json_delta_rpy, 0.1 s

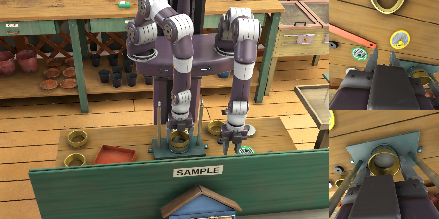R 305 -54 63, 0 0 -100, 0 -100 0, 83. L 423 139 87, 0 0 -100, 1 -100 0, 36. Base. Camera 1502 -272 1168, -78 10 -62, 11 99 2

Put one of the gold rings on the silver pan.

{"right": {"grip": 0.99}}
